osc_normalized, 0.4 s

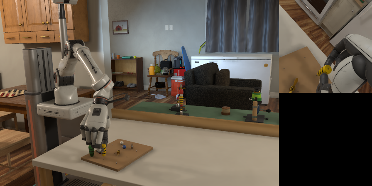R 700 -491 54, -1 0 -100, 33 -94 0, 8, tips 24 45 154, 25 85 157, 9 62 97, -14 58 86, -30 57 78. Base. Camera 1377 -1389 535, -47 86 -21, 88 47 -3

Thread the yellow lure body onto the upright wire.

[-0.002, 0.130, 0.073, 0.000, 0.000, 0.000, 0.94, 0.000, 0.000, 0.000, 0.000, 0.000, 0.000, 0.000, 0.000, 0.000, 0.000, 0.000, 0.000, 0.000, 0.000, 0.000, 0.000, 0.000, 0.000]
